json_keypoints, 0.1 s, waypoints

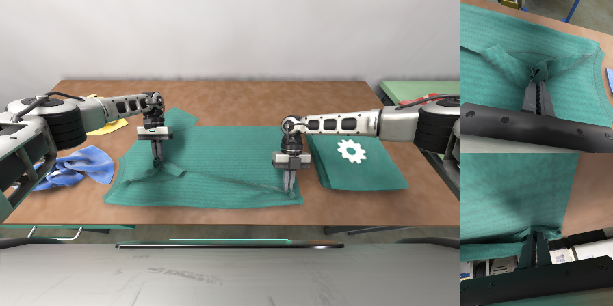R 291 -200 829, -71 0 -71, 0 -100 0, 5. L 402 272 833, -70 0 -71, 0 100 -1, 3. Base. Head 0 58. Camera 109 0 1339, 53 0 -85, 0 -100 0
{"right": {"points": [375.4, -200.2, 914.5, 290.8, -187.1, 829.4, 290.7, -212.1, 829.3]}, "left": {"points": [486.7, 271.9, 918.6, 402.2, 283.5, 833.3, 402.1, 260.0, 833.5]}, "base": [0.0, 0.0, 0.000], "head": [-0.001, 1.011]}

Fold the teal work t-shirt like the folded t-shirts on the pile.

{"right": {"points": [395.0, -200.0, 914.9, 310.8, -186.5, 829.4, 310.8, -212.8, 829.4]}, "left": {"points": [487.4, 271.7, 917.9, 402.9, 281.9, 832.6, 402.8, 261.4, 832.7]}, "base": [0.2, 0.0, 0.000], "head": [-0.002, 1.010]}
